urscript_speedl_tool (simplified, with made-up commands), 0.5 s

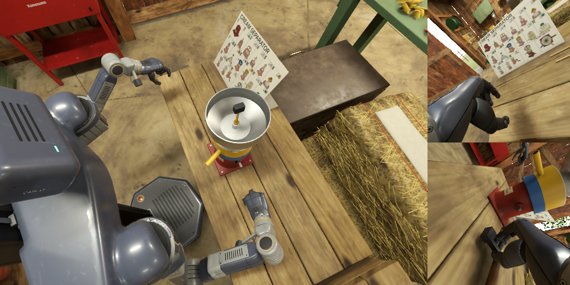R 165 832 102, 32 88 35, -45 -18 87, 6, tips 15 36 124, 24 57 125, 7 56 125, -10 41 58, -21 40 52. L -245 718 643, 21 97 16, -77 26 -58, 28, tips 15 -17 125, 15 -77 126, 6 -43 74, -10 -41 66, -21 -39 59. Base. Camera 864, -1 92 40, 100 1 0

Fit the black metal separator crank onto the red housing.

right: speedl(in_tool([-0.045, -0.026, -0.076, 0.17, 0.06, 0.47]), a=5)
right: rq_move(255)
right: set_thumb([0.000, 0.000, 0.000])
right: set_index([0.000, 0.000, 0.000])
right: set_middle([-0.001, 0.002, 0.001])
right: set_ring([-0.002, 0.001, -0.001])
right: set_little([-0.002, 0.004, -0.004])
left: speedl(in_tool([0.000, 0.000, 0.000, 0.00, 0.00, 0.00]), a=5)
left: rq_move(181)
left: set_thumb([0.000, 0.000, 0.000])
left: set_index([0.000, 0.000, 0.000])
left: set_middle([0.000, 0.000, 0.000])
left: set_ring([0.000, 0.000, 0.000])
left: set_little([0.000, 0.000, 0.000])
set_base([0.000, 0.000, 0.000])
